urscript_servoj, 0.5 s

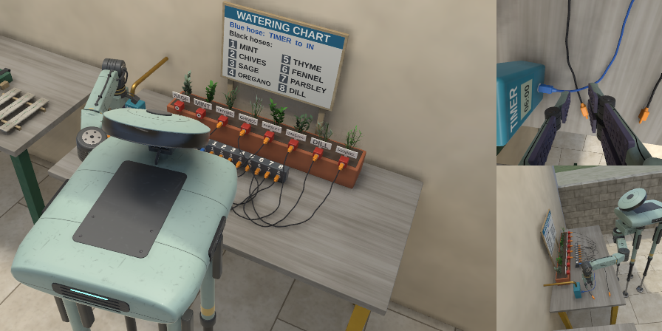R joints -74 103 85 65 -100 -100 -82, 701 410 93, 0 0 -100, -100 1 0, 26. Torso joints 591. Base. Camera -701 -386 1320, 72 14 -67, 25 -97 6
servoj([-1.2938, 1.7964, 1.4922, 1.1312, -1.7483, -1.7382, -1.4234])
rq_move(199)
set_torso([0.591])
set_base([0.000, 0.000, 0.0000])

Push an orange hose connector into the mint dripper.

servoj([-1.2842, 1.7637, 1.5401, 0.9844, -1.7153, -1.6997, -1.5568])
set_torso([0.592])
